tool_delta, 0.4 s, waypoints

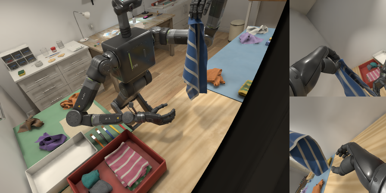R 22 637 636, 82 -2 57, 57 1 -82, 46, tips 15 17 125, 21 77 125, 4 78 125, -12 78 122, -27 80 109. L 166 221 720, -48 71 -51, 49 70 52, 0, tips 17 -46 121, 21 -59 125, 4 -57 125, -12 -53 122, -27 -55 109. Base. Camera 1619, -11 64 76, 99 17 0

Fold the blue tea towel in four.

R493509522511504500501t500500500i500501500m500500499r500500500l500500500 L501497498499513514501t501487494i499512496m500506497r500499500l500500500 B500500500
